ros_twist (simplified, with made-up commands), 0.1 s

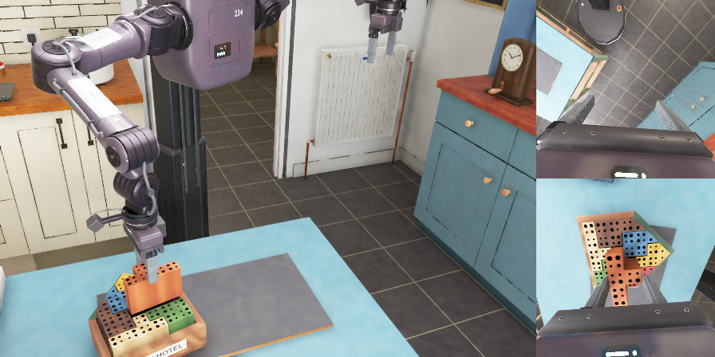R 394 -551 193, -1 0 -100, -95 33 1, 57. L 466 301 496, 0 0 -100, 0 100 0, 110. Camera 1060 -1015 869, -52 69 -50, 79 62 3

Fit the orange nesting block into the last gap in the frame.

right_twist: {linear: {x: -0.001, y: 0.002, z: -0.020}, angular: {x: 0.00, y: 0.00, z: 0.00}}
right_gripper: {position: 0.046}
left_twist: {linear: {x: 0.000, y: 0.000, z: 0.000}, angular: {x: 0.00, y: 0.00, z: 0.00}}
left_gripper: {position: 0.110}
